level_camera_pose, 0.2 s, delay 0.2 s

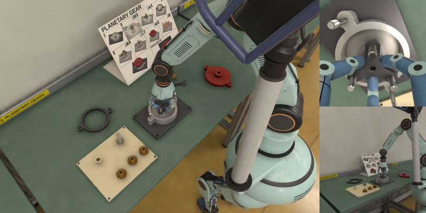R 9 895 654, -1 100 0, -26 0 -97, 28, tips 0 -22 146, 19 11 146, -19 11 146. Base. Camera 969, 0 81 58, 100 1 0
R502724413499600500474500403028t500500500i500500500m500500500 B500500500

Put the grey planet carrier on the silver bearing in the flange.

R502727413499600500474500403013t500515493i481488489m520491490
